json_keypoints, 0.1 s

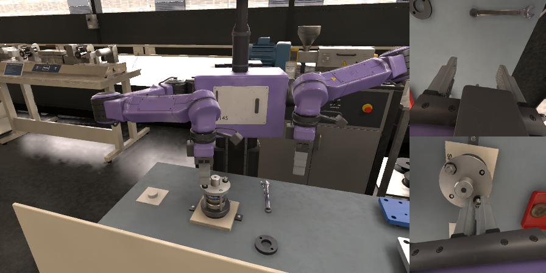R 436 -112 140, 0 0 -100, 100 6 0, 12. L 397 157 171, 0 0 -100, -97 26 0, 70. Base. Camera 1064 -57 557, -91 -7 -41, -7 100 -2
{"right": {"points": [435.8, -111.4, 260.0, 419.8, -112.5, 140.0, 451.8, -110.5, 140.0]}, "left": {"points": [397.0, 157.1, 291.0, 353.4, 168.6, 171.1, 439.9, 145.1, 170.9]}, "base": [0.0, 0.0, 0.000]}

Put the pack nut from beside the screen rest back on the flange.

{"right": {"points": [435.9, -111.4, 255.8, 425.9, -112.1, 135.8, 446.0, -110.9, 135.8]}, "left": {"points": [396.8, 156.9, 290.8, 353.4, 168.5, 170.8, 439.9, 145.0, 170.8]}}
